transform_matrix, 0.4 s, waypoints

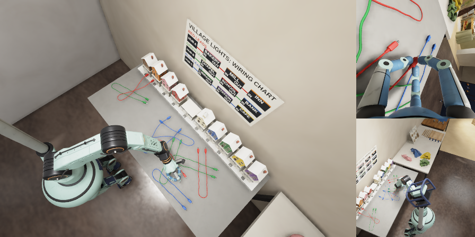R 393 -441 52, -11 -79 -60, -90 -18 40, 14, tips 0 -15 145, 12 7 145, -13 8 145. Base. Camera 320 -430 1247, 27 23 -93, 74 -67 5
matrix: 0.420 -0.901 -0.106 0.393 -0.584 -0.179 -0.792 -0.441 0.694 0.395 -0.601 0.052; gripper: 0.014; thumb: 0.000 -0.015 0.145; index: 0.012 0.007 0.145; middle: -0.013 0.008 0.145
base: 0.000 0.000 0.000

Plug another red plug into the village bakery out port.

matrix: 0.421 -0.901 -0.108 0.393 -0.584 -0.178 -0.792 -0.441 0.694 0.396 -0.601 0.053; gripper: 0.010; thumb: 0.000 -0.013 0.144; middle: -0.011 0.005 0.144
